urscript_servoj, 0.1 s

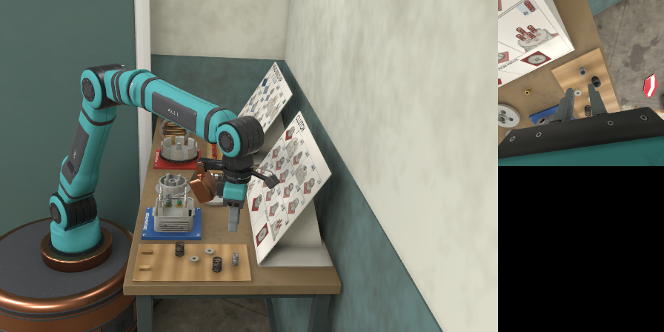R joints 57 23 69 0 89 142, 505 -691 116, -1 1 -100, -33 -94 0, 27. Camera 265 -1710 776, 23 87 -44, 97 -22 7
servoj([0.9989, 0.3940, 1.2057, -0.0026, 1.5466, 2.4784])
rq_move(193)

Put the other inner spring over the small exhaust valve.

servoj([1.0009, 0.4110, 1.2563, 0.0040, 1.4742, 2.4906])
